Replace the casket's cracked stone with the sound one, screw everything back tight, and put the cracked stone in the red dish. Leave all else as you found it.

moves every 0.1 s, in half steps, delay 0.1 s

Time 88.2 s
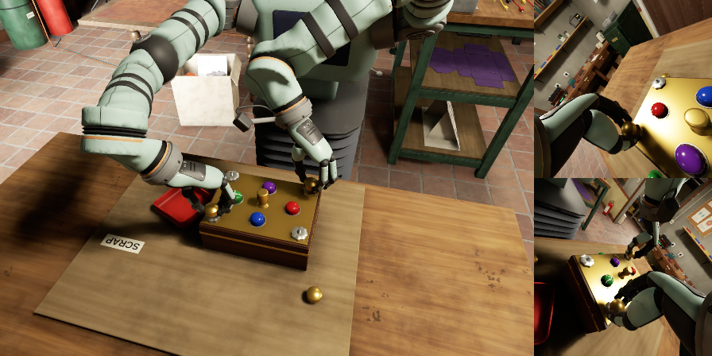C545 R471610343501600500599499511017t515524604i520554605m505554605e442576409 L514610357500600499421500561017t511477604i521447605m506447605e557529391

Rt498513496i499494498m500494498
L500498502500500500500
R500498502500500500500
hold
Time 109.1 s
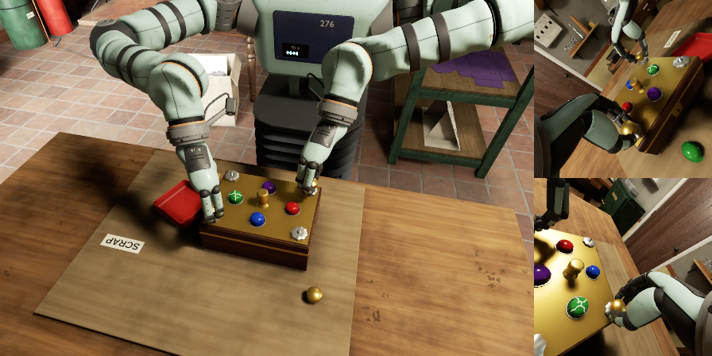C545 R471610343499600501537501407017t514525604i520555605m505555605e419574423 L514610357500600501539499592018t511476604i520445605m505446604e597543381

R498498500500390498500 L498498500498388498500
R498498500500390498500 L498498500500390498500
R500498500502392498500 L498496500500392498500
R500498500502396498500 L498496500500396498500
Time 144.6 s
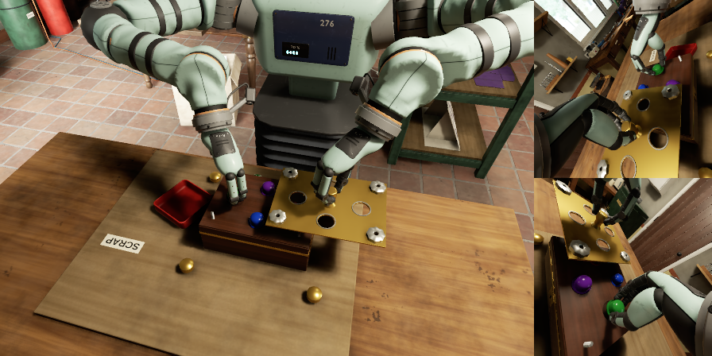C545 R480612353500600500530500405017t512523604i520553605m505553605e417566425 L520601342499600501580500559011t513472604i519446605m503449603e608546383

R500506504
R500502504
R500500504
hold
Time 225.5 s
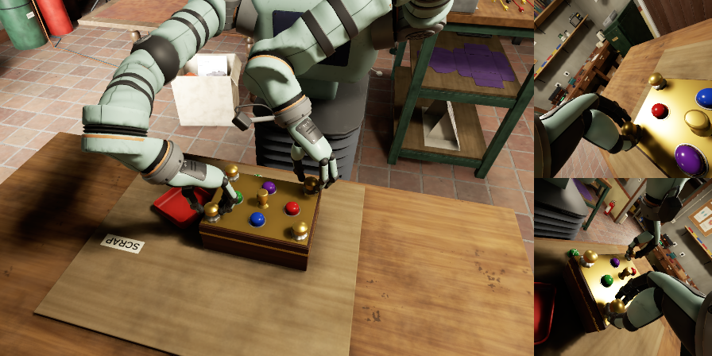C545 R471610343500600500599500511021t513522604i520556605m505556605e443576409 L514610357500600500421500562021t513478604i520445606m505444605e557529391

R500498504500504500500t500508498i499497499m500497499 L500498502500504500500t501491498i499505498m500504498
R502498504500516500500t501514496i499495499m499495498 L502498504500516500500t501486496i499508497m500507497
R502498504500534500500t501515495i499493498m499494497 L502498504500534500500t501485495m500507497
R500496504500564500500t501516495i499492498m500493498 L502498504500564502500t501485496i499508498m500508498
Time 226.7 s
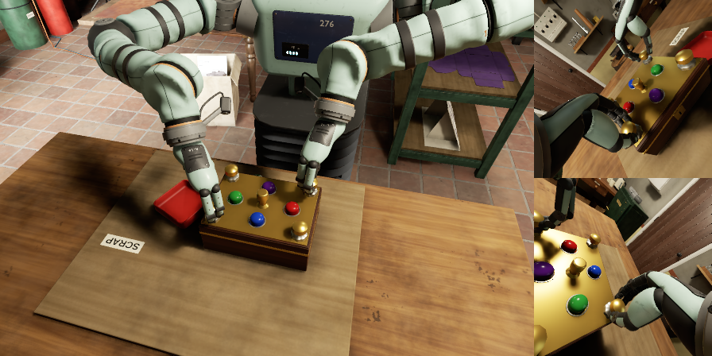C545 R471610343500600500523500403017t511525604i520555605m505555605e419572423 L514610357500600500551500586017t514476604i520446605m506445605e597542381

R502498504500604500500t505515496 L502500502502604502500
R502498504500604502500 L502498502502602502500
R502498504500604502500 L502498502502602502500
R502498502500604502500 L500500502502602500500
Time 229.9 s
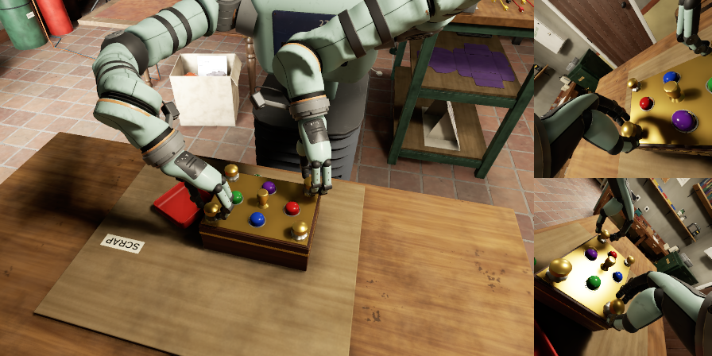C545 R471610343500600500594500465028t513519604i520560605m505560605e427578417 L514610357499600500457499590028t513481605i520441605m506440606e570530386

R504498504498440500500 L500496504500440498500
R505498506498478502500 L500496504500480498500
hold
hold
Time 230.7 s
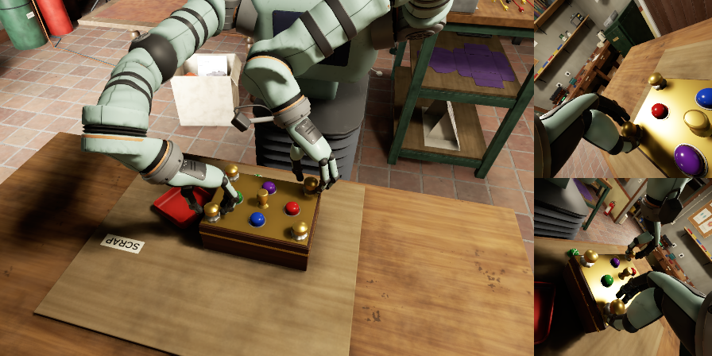C545 R471610343500600499599500511028t513519604i520560605m505560605e442575409 L514610357500600500421500561028t513481605i520441605m506440606e557529391

hold
hold
R501498506
hold
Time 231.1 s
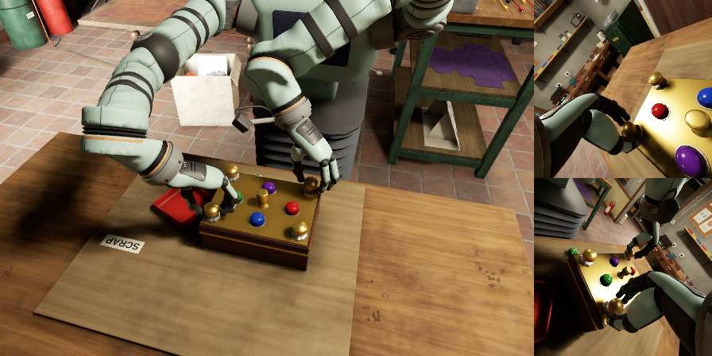C545 R471610342500600499599500511028t513519604i520560605m505560605e443575409 L514610357500600500421500561028t513481605i520441605m506440606e557529391

Rt499505500i500496500m500495500 Lt500495500i500505500m500506500
hold
R502496504502502502500i500496500m500495500e516506496 Lt500495500i500505500m500506499
Rt500504500i500496500m500496500e516510496 L502496502500502500500t500498500i500501500m500502499
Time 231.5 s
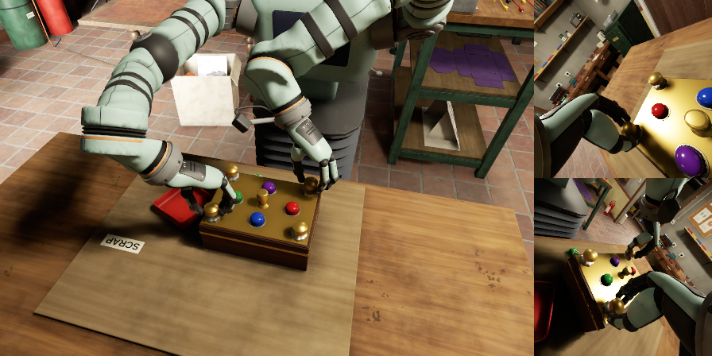C545 R471610343500600499599500511022t513522604i520557605m505556605e442575409 L514610357500600500421500561022t513479605i520444605m506444606e557529391

R502498504500502500500t501505499i499498500m500498499 Lt500492498i500503499m500504498
Rt501511497i499496499m500496498 L500498502500502502500t501485496i499505498m499506497
R500498504500510500500t502516495i498494498m500494497 L500498502500510502500t501483495i499506498m499507497
R501498506500524500500i499493498 L502496502500524500500t501483495i499507498m499509497
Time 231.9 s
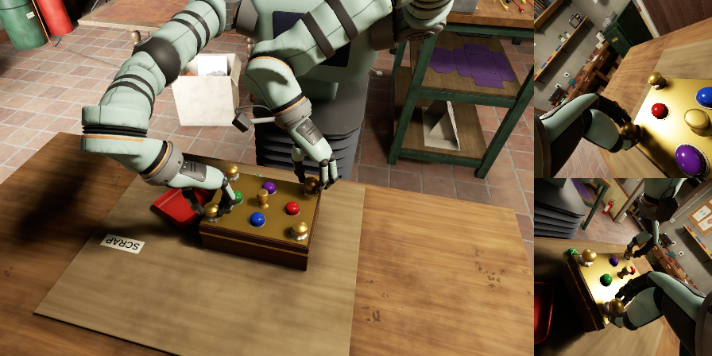C545 R471610343500600500600500510019t513523605i520556605m505554605e443577409 L514610357500600500422500562019t513477605i520446605m505445605e558529391

R503496506498550500500t502516495i499491498m500493498 L502496502500550500500t501484495
R502496504498582500500 L502498502500582500500i499507498
R502498504500604500500 L504498504500602500500t500484495
R502498504500610500500 L504498504500608502500
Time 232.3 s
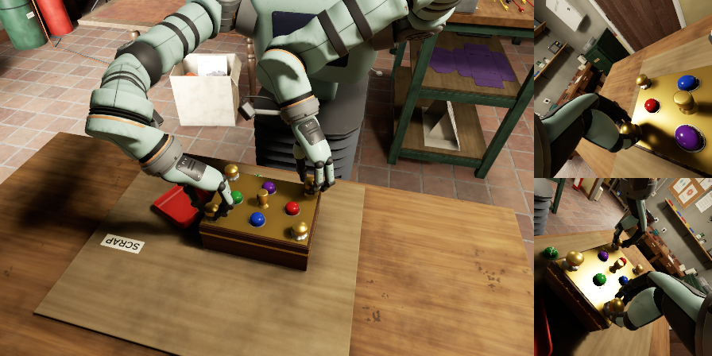C545 R471610343499600500596501472017t512525604i521555605m506554605e430581415 L514610357500600500451500587017t514477604i520447605m504446605e567529388

R502498504498610498500 L504498502500610502500
R504498504498610498500 L504498502500610502500
R504498504500610498500 L504498502500610502500
R504498502500610500500 L504498502500610500500
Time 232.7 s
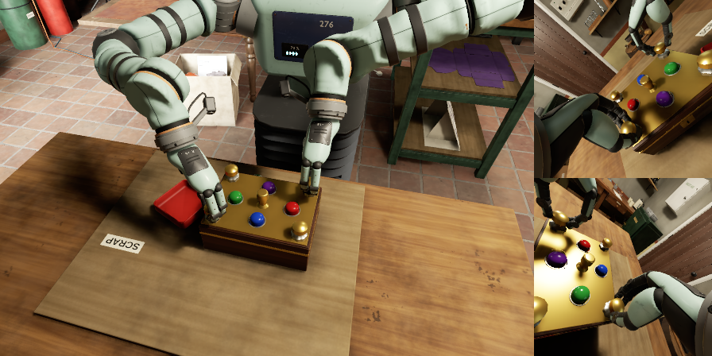C545 R471610343499600500544501410017t511525604i521555605m506554605e419577423 L514610357500600500530500595017t514476604i520446605m504446605e592539381

R504498502498608500500 L504498502502610500500
R504498502498606500500t505516495m499493497 L504498502502608502500e545568492
R504498502500606500500 L502498500500606502500t498486496i499508498m501508497
R504498502500610502500 L502498500502608502500
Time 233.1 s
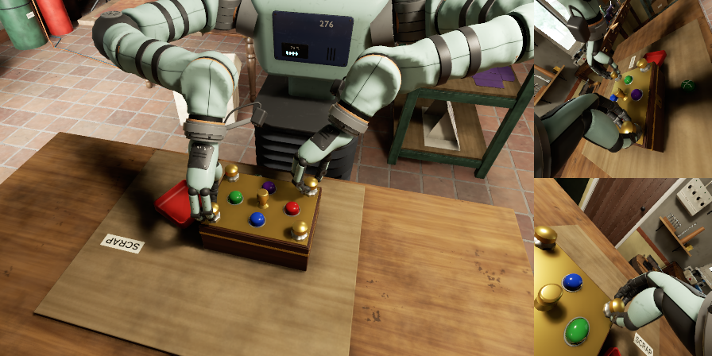C545 R471610343501600500465500406017t510524604i521555605m506554605e425568418 L514610357501600500591499542017t514476604i520446605m504446605e606552380

R502498500500610502500e600450458 L502498500502608502500
R502498500500610502500t506516495 L502500502502610502500
R502496500500590502500 L500498502502590502500
R502496500500548502500 L500498502502548502500
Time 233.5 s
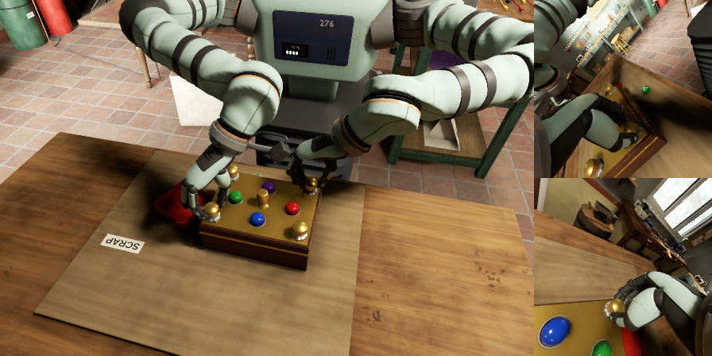C545 R471610343501600500408501462017t511524604i521555605m505553605e445557410 L515610357500600499593500463017t512475604i520445605m505445606e601565376

hold
R500496502
hold
R500498502
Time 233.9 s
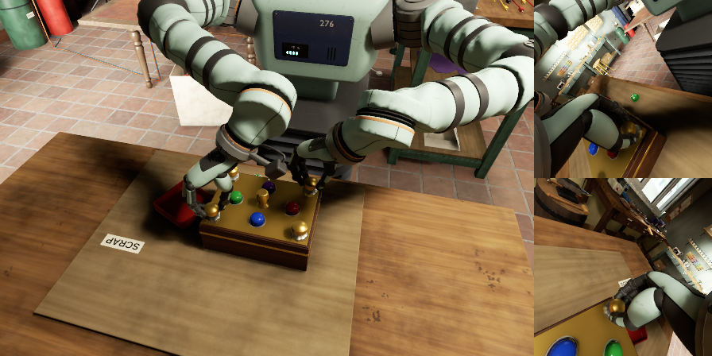C545 R471610343500600500402500482017t512524604i521555605m505554605e452556408 L514610357499600500583501444017t512476604i520446605m505445606e597568374

hold
hold
hold
R500496500500496500500t504511497i499495498m500496498 L500498502500496498500t501491498i499505499m500506498
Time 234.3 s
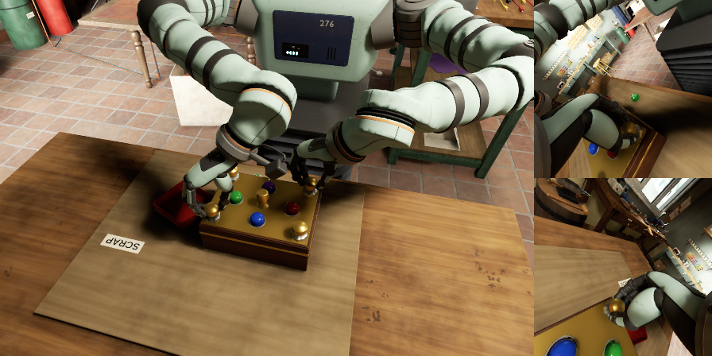C545 R471610343500600500402500482017t512524604i521555605m505554605e451556408 L514610357499600500583501445017t512475604i520446605m505445606e597568374

R500496500500490500500t501503500i500499500m500499500 L500498500500490498500t500498500i500501500m500502500
R500496500500480500500t500499500i500501500m500501500 L500498500500482500500t500501500i500499500m500499500
R500498500500468500500t500499500i500501500m500501500 L500500502500468500500t500501500i500499500m500499500
R500498500502436500500t500498500i500502500m500502500 L500500500500434500500t500502500i500498500m500498500
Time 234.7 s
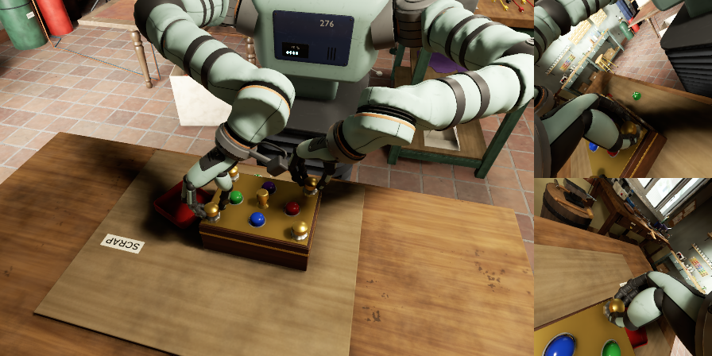C545 R471610343500600499403500474019t512523605i521555605m505554605e449556409 L514610357500600500587500451020t512477605i520445606m505444606e599567375

R500498502502406500500t500498500i500503500m500502500 L500498500498404500500t500502500i500498500m500498500
R500496504500394500500t500497500i500503500m500503500 L500496504498396500500t500503499i499497499m500496499
R499496506498394500500 L499494506500396500500m500497499
R496496504500396500500 L498494504500396502500t500502500
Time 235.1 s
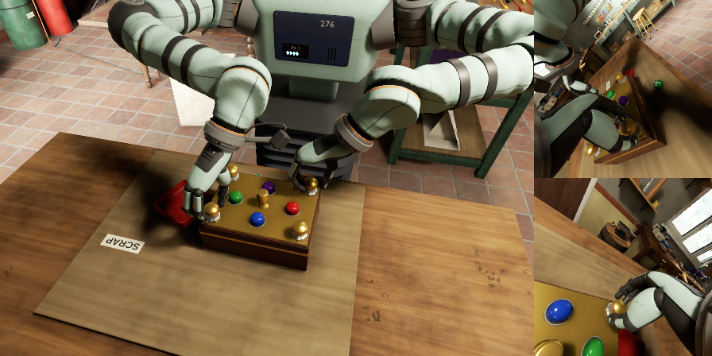C545 R472610343500600501436500423024t512521605i521558605m505558605e433562414 L515610356501600500599499511025t511479605i520441606m505441606e607559379

R496498502500396500500i500501500 L498496502500394502500e467440507
R498498500500392498500t501500500 L498496502500392500500t501501500
R498498500500390498500i499500500m501501500 L498496500498390500500t501500500m500501500
R498498502500390498500 L498496500498390500500
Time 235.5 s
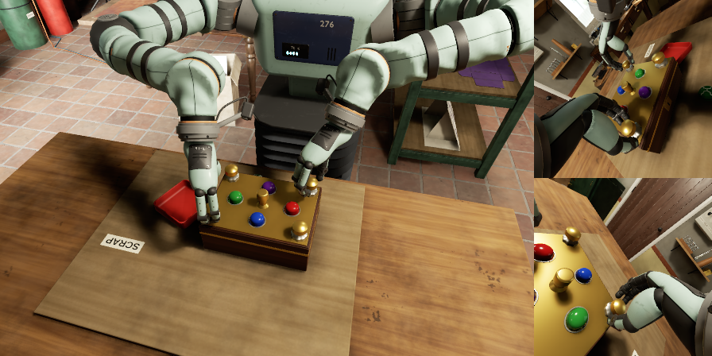C545 R471610343499600500521500402027t512519605i521560605m505559605e419574423 L514610357500600501553499585028t512481604i520440605m505439605e596543381

R500498502502392498500 L498496502500390498500
R502498500502390500500 L500496502500390498500
R502496500500390500500 L500496500498390498500
R502496502498394498500 L500496502500392498500
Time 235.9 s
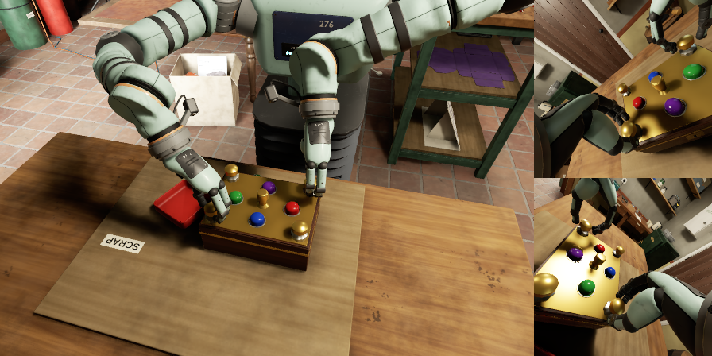C545 R471610343499600501580501441028t513519605i520559605m506560605e423580420 L514610357499600501484499599028t512481604i520440605m505440605e579534383

R504496502498398500500 L500496504500396498500
R504498504500424502500 L500496504500424498500e420494528
R504496504500466502500 L500496504500468500500
L502496504500494500500
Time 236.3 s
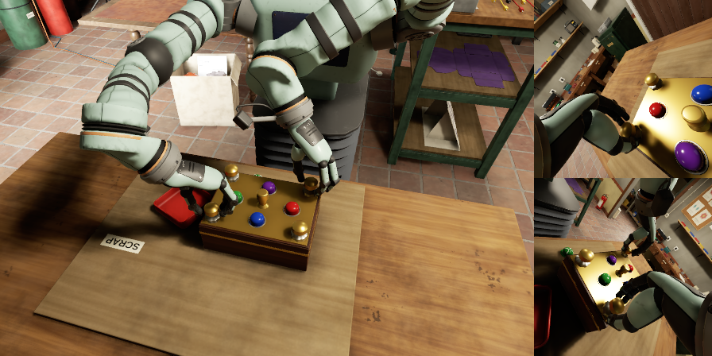C545 R471610343501600500600499508028t513519605i520559605m506560605e441577409 L514610356500600500423500563028t512481604i520440605m505440605e558529390

R503496506
hold
hold
hold
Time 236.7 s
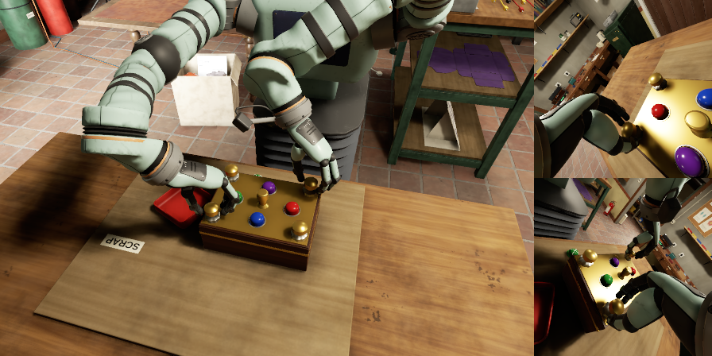C545 R471610343500600500599500511028t513519605i520559605m506560605e443576409 L514610357500600500421500561028t512481604i520440605m505440605e557529391

hold
R503496506
hold
hold
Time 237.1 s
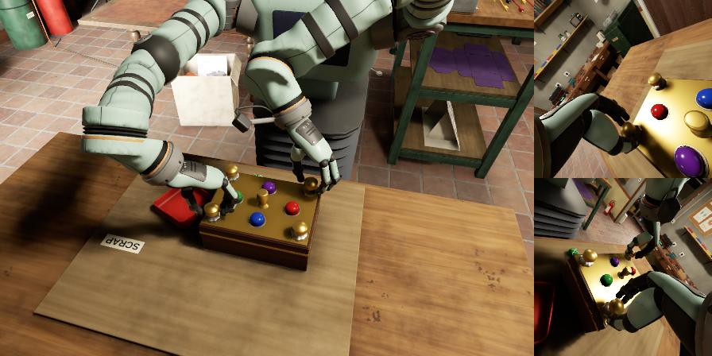C545 R471610343500600500599500511028t513519605i520559605m506560605e443576409 L514610357500600500421500561028t512481604i520440605m505440605e557529391

Rt500501500i500499500 Li500499500
Rt500505500i500495500m500495500 Lt501496500i500503500m500505500
hold
Rt500505500i500495500m500495500 Lt500496500m500505500
R503496506500502500500t500502500i500498500m500499500 L500498502500502500500t500501500i500503500m500504500
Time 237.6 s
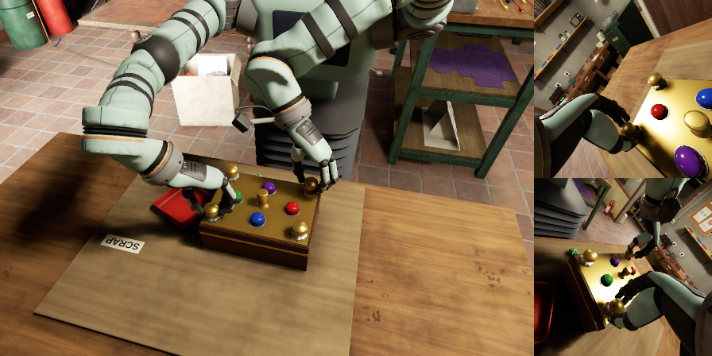C545 R471610343500600500599500511021t513522605i520556606m506556605e443576409 L514610357500600500421500561023t513479604i520442605m505444605e557529391

Rt501507498i499496499m500498499 Li500503501m500500499
R500498504500504500500t501513496i499494498m500496498 L502498502500504500500
R500498504500516500500t502515495i499493497m499495497 L502496502500516500500m500501499
R502496504500536500500t502515496i499491498m499494498 L500496502500534500500t501495499i500500499m500504499
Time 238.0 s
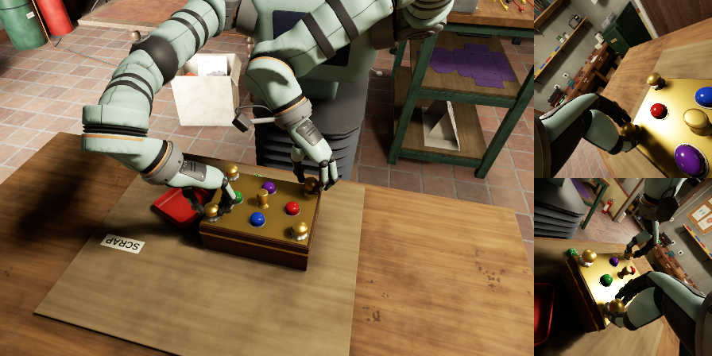C545 R471610343500600500600500507018t512524604i520555605m506555605e442576409 L514610356500600500423500564022t512480604i520445606m505444605e558529391

R502496504500568500500t502515496i499491498 L502498504500566500500t501492499i500501499
R502496504498594500500 L502498504500596500500t501492498i500501499m500505499
R503498506498606500500t502516495m500494498 L502498504500608502500t500491498i500502499m500505499
R502498504498610498500i498491497 L504498502500610502500t499491498i500503499m500506498
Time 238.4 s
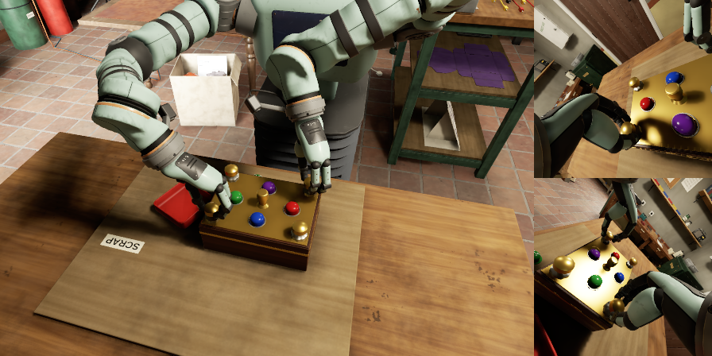C545 R471610343499600500588501453017t512525604i520555606m505554605e427580417 L514610357500600500469500595019t514477604i520445605m505445605e570530387

R502498504500610498500t504515495 L504498502500610500500t499490498i500504499m500507498
R502498504500610498500 L504498502500610500500t498488497i499504499m500508497
R502498502500610500500 L504498502502610502500t498487496i499505499m499509497
R502498502500610500500 L506498501502610502500
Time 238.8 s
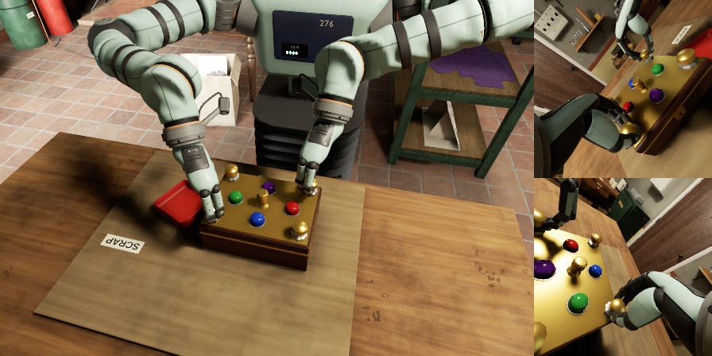C545 R471610343500600501525501403017t511525604i520555605m505555605e418573424 L514610357501600500550499587018t514476604i520446604m506446605e594541381

R502498502498608500500 L506498499500608502500
R502498502498606502500 L504500498500606502500e533570489
R502498502500608502500 L502500498500606502500
R502498500502610502500 L504498498502608502500
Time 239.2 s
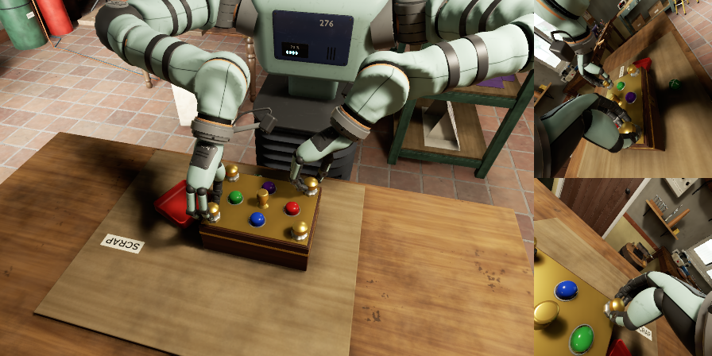C545 R471610344501600500447500415017t513525604i520556605m505555605e427564417 L514610357501600499597499524017t515476604i520446605m505446605e607553380

R502498500502610502500 L502498498502610502500
R500496500500606502500 L500498498502606502500t496488496
R500496502500570504500 L500498500502568502500
R500496502500526502500 L498498500502526500500
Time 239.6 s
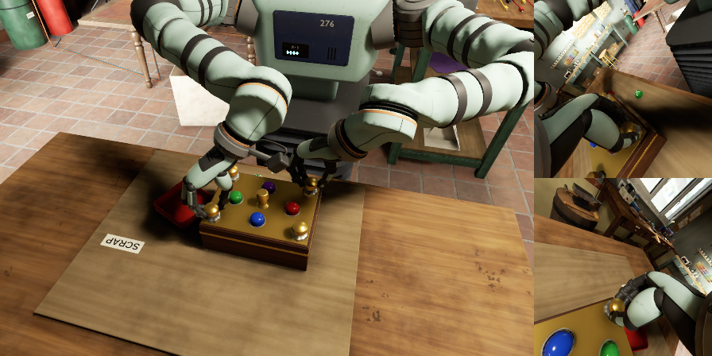C545 R471610343501600500403501477017t512525604i520555605m505554605e448556409 L514610357500600500586500449017t515475604i520445605m505445605e600567375

hold
R500496502
L500498500
Lt495489496m500510496
L500498502500500500500
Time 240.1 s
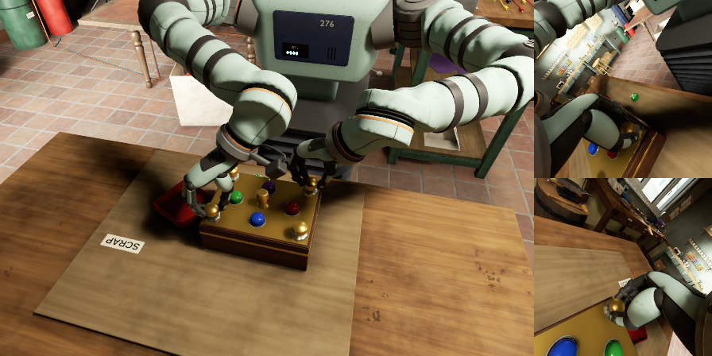C545 R472610343500600500402500482017t512525604i520555605m505554605e452555408 L514610357500600500583500445017t514475604i520446605m505445605e597568374

hold
hold
hold
R500496502500496500500t502510497i499493498m500496498 L498498500500496500500t498492498i500503499m500506497
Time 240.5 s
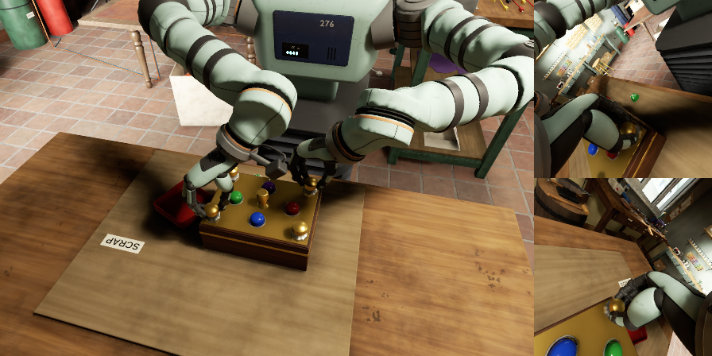C545 R472610343500600500402500482017t512525604i520555605m505554605e452555408 L515610357499600500583500444017t513476604i520446605m505445605e597568374

R500496502500492500500t500502500i500498500m500499500 L498498500502490498500t499498500i500501500m500502500
R498496502500482500500t500499500i500501500m500501500 L500498500502480498500t500501500i500499500m500499500
R498498502500466500500t500498500i500501500m500501500 L500498500500466500500t500501500i500498500m500499500
R500500504500436500500t500499500i500502500m500502500 L498498500500434500500t500502500i500498500m500498500
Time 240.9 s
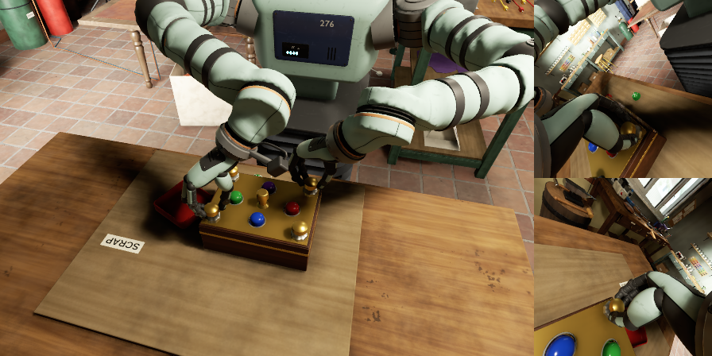C545 R471610343500600500403500475019t513523604i520556606m505555605e450555409 L514610357500600500587500451019t513477604i520445605m505444606e599567375

R500498504500406500500t500498500i500503500m500503500 L500498502500404500500t500503500i500498500
R498496504500394500500t500498500m500503500 L500496504500392500500t500502500i499499500m500498500
R498496504500392500500 L498496504502390500500t500501500
R498498504500392498500m500501500 L496496504502392502500
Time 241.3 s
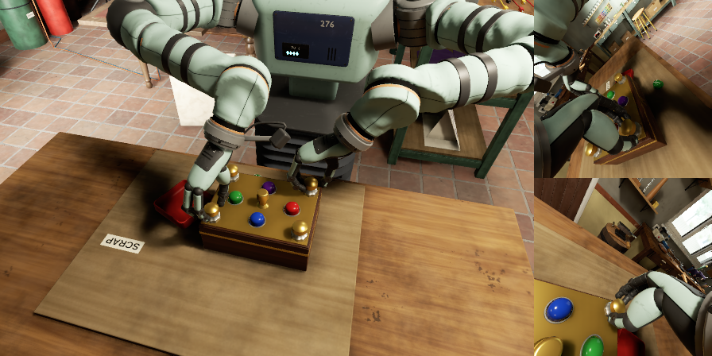C545 R472610343500600500437500423024t513521604i520559606m505558605e433561415 L515610357501600499599499512025t513479604i520442605m505442606e607559379

R498500502500394498500t500499500 L498496502500394502500e462442506
R498500500500392498500t500499500 L498496500498392500500m500499500
R498498500500392498500 L498496500498390500500
R498498502500392498500t500499500m501500500 L498498500498390500500
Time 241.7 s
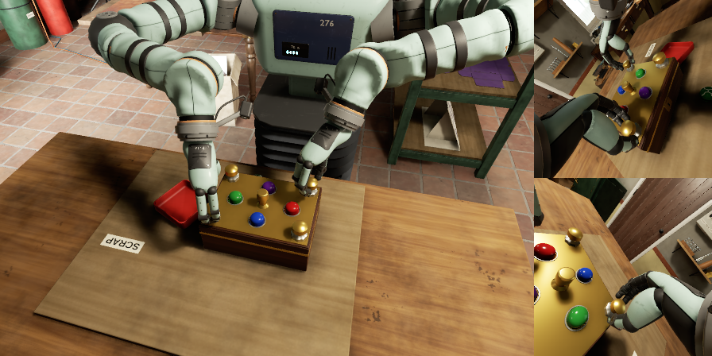C545 R472610344499600500513500401026t512520604i520559606m505559605e420571423 L514610357500600501560499580025t513479604i519442605m505441606e600545380

R498498500500390500500 L500498500500388498500t500501500i500499500
R500498500500390500500 L500496500500388498500
R502498502500390500500 L500496502500390498500
R502498502500392500500 L500496502500392498500
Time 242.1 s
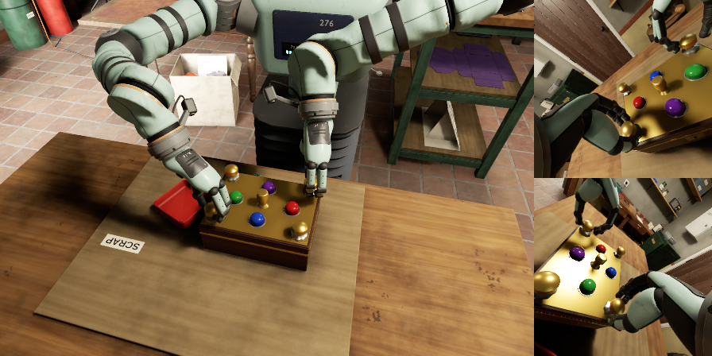C545 R471610343499600500582501442027t512520604i520560606m506559605e422579420 L514610357499600501481499598026t513480604i519441605m505440606e578535383

R504496502500396500500 L502496502500396498500e389480541
R504496504500430500500 L500496504500430498500
R504496504500472502500 L500494504500472498500
Lt500501501
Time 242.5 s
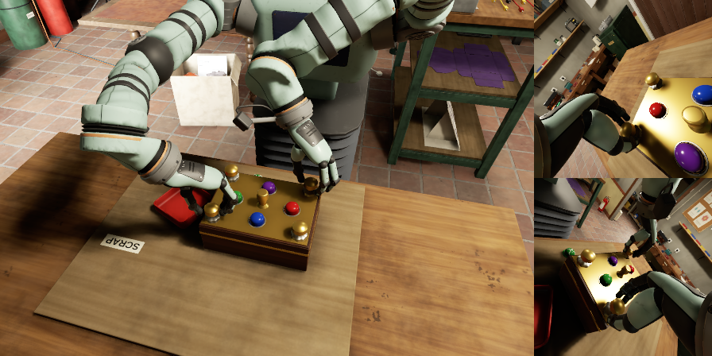C545 R471610343501600500600499509027t512520604i520560606m506559605e441577410 L514610356500600500422500563027t513480604i519441605m505440606e558529391

L500498504500500500500
Rt500501500i500497499m500499500 Lt500499500i501501500m501503499
Rt500504500i500494499m500495500 Lt500495500i501505500m501506500
Ri500495500 L502498502500502500500t500494500
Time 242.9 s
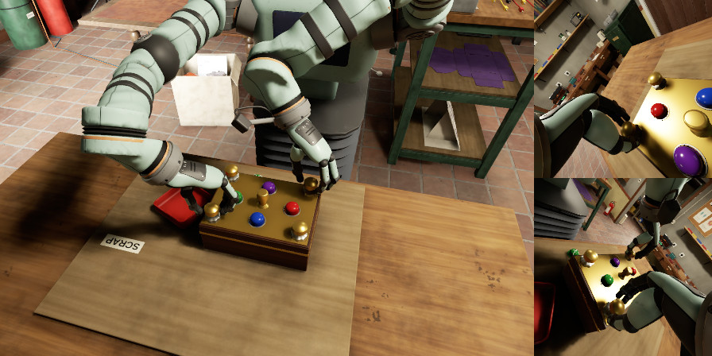C545 R471610343500600500599500511027t512520604i520559605m506559605e443576409 L514610357500600500421500561027t513481605i520441605m505441606e557529391

R503496506498502500500t500504500i500498500m500495500 Li500505500m500505500
Rt500504500i500502500m499500500e502510498 L502496502500502500500t500499500i499500500m500502499
R500498504500502500500t501505499i499498499m500498499 Lt500492498i499502499m499504498
Rt501510497i499494499m500495498 L500498504500502500500t501486496i499505498m499507497
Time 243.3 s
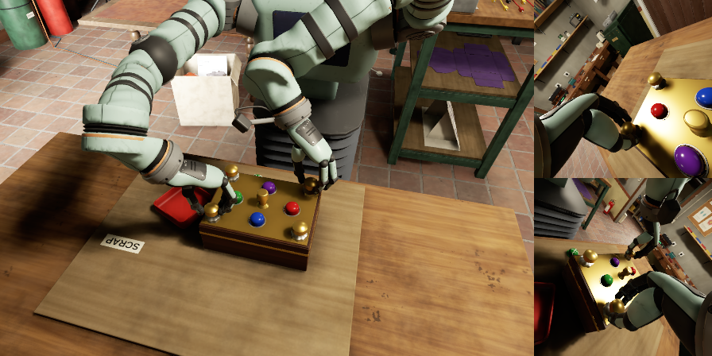C545 R471610343500600499599500510021t512522605i520556605m506555605e442577409 L514610357500600500421500562021t513478605i520446605m506445606e557529391

R502496504500514502500i499494499 L500498504500514500500t501483495i499507498m499508497
R503496506500530500500t501510497i499494499m499494498 L502496502500530502500t501488497i499506499
R501496506500560500500t502511497i499494498m499494498 L502496502500560502500t500489497i499505499m500507498
R500498504500592500500 L502498504500590500500
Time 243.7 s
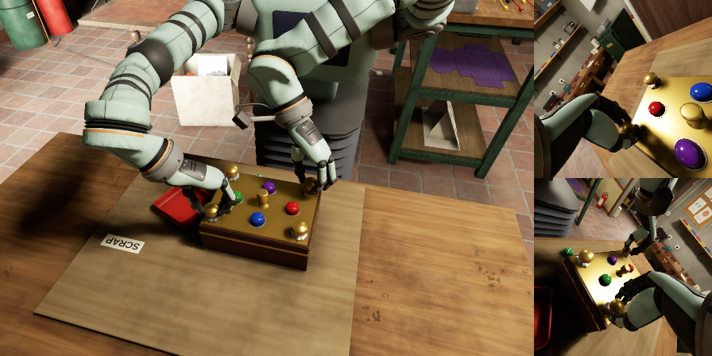C545 R471610343500600500600500499018t512524604i520555605m506555605e438579411 L514610357500600500429500570018t513476604i520446605m505445605e560529390

R500498504498606500500t503513497m500493498 L502498504500606500500t500487496
R502496504498610500500t503514496i499493498m500492497 L502498502500610500500t500486496i499506498m500508497
R502496504498610498500t503514496i499492498 L504498502500610502500t500484495i499507498m500509496
R502496504498610498500 L504498502500610502500
